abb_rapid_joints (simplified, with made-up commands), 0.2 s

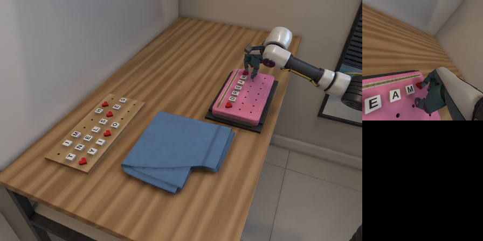R joints 33 51 76 17 -80 49, 490 -665 63, 3 -4 -100, 47 -88 5, 18, tips 15 23 124, 15 69 124, 7 44 74, -10 40 66, -22 40 59. Torso joints 259. Base. Camera 607 419 710, 11 -75 -65, -99 -15 0
MoveAbsJ [32.7,51.3,75.7,17.0,-80.3,48.5], v10, fine, tool0;
g_MoveTo 17.9;
Set_thumb [15.3,23.3,124.4];
Set_index [14.8,68.8,124.0];
Set_middle [6.5,43.6,73.8];
Set_ring [-9.8,40.3,66.2];
Set_little [-21.6,39.6,59.1];
Set_torso [259.1];
Set_base [0.0,0.0,0.0];

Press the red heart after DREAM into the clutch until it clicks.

MoveAbsJ [32.9,50.5,73.8,17.9,-80.4,47.6], v60, fine, tool0;
g_MoveTo 18.5;
Set_thumb [15.2,23.5,124.4];
Set_index [14.3,70.6,125.1];
Set_middle [6.5,43.7,73.8];
Set_ring [-9.8,40.1,65.5];
Set_little [-21.4,39.6,58.8];
